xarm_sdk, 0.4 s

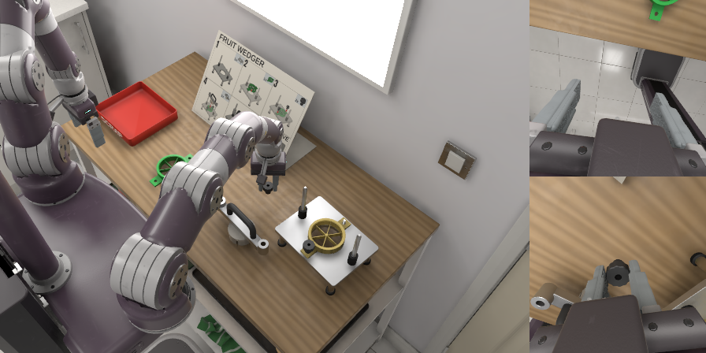R 549 21 988, 0 -1 -100, 70 -71 0, 30. L 239 400 1155, 0 1 -100, 0 -100 -1, 94. Base. Camera -82 -601 2129, 44 45 -78, 71 -70 0
right.set_servo_cartesian([548.7, 21.4, 987.5, 179.8, 0.6, 44.7])
right.set_gripper_position(275)
left.set_servo_cartesian([239.0, 399.7, 1154.6, -179.5, -0.2, -0.1])
left.set_gripper_position(850)
base.move(0.0, 0.0, 0.0)

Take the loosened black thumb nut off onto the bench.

right.set_servo_cartesian([539.8, 32.4, 933.3, 179.8, 0.2, 25.5])
right.set_gripper_position(0)
left.set_servo_cartesian([238.7, 399.4, 1154.6, -179.5, -0.2, -0.1])
base.move(0.2, -0.2, 0.0)
